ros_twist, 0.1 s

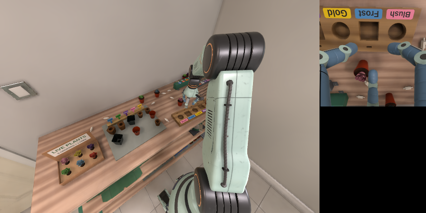R 388 -313 987, -1 -1 -100, 54 84 -2, 55, tips 0 -36 147, 31 18 147, -31 18 146. Base. Head -33 46. Camera 39 166 1535, 58 -38 -72, -55 -84 0

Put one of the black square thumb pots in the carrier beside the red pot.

twist: {linear: {x: 0.023, y: 0.235, z: -0.002}, angular: {x: 0.05, y: -0.02, z: 0.32}}
gripper: {position: 0.055}
thumb: {thumb_x: 0.000, thumb_y: 0.000, thumb_z: 0.000}
index: {index_x: 0.000, index_y: 0.000, index_z: 0.000}
middle: {middle_x: 0.000, middle_y: 0.000, middle_z: 0.000}
cmd_vel: {linear: {x: 0.000, y: 0.000}, angular: {z: 0.00}}
head: {pan: 0.00, tilt: 0.00}
